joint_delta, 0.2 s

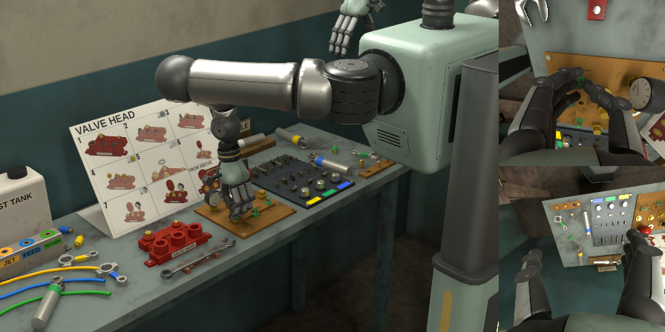R joints 151 36 -132 110 -75 43 62, 476 -241 396, 0 0 -100, 0 100 0, 126, tips 0 -75 145, 23 74 147, 0 74 147, -23 74 147. L joints 93 37 -118 101 -67 3 -25, 475 208 35, -12 0 -99, 99 4 -12, 7, tips 0 11 144, 23 -7 145, 0 -14 147, -23 -8 145. Torso joints 784. Base. Camera -693 1105 873, 70 -57 -43, -64 -77 -3

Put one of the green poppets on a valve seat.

R500500500501500500500500 L520512509517482512503493t500495498i500500500m500508497r500501500 B500500500
